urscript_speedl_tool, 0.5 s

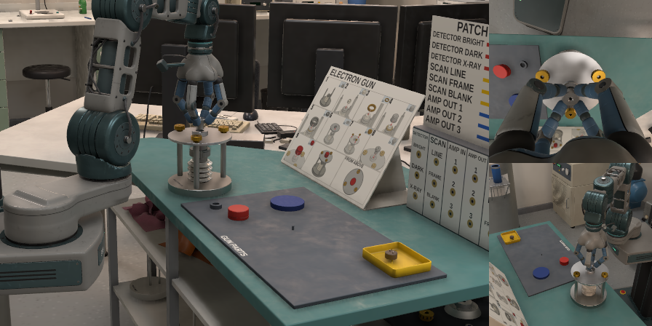R -101 443 1842, 0 100 0, 33 0 94, 25, tips 0 -22 156, 22 0 156, 0 22 156, -22 0 156. Base. Camera 625, 0 29 96, 100 -2 0

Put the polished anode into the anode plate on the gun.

speedl(in_tool([0.000, -0.002, 0.032, 0.00, 0.00, 0.00]), a=5)
rq_move(238)
set_thumb([0.000, 0.000, 0.000])
set_index([0.000, 0.000, 0.000])
set_middle([0.000, 0.000, 0.000])
set_ring([0.000, 0.000, 0.000])
set_base([0.000, 0.000, 0.000])
